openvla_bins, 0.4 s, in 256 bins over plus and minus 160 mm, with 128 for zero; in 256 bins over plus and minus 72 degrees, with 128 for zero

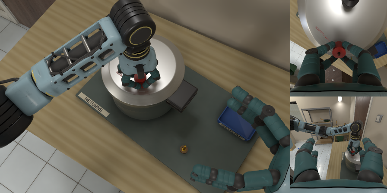R 110 56 375, -86 -42 30, 51 -78 36, 112, tips 19 -66 131, 19 66 131, -19 66 131, -19 -66 131. L -13 -46 669, 4 40 92, 98 -19 4, 15, tips 19 16 131, 19 -15 131, -19 -8 130, -19 10 130. Base. Camera 807, -5 -40 -92

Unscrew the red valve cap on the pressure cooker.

128 128 128 128 128 128 255 128 128 128 128 128 128 128 128 128 128 128 128 128 128 128 128 128 128 0 128 123 125 128 138 124 128 139 123 128 116 123 128 128 128
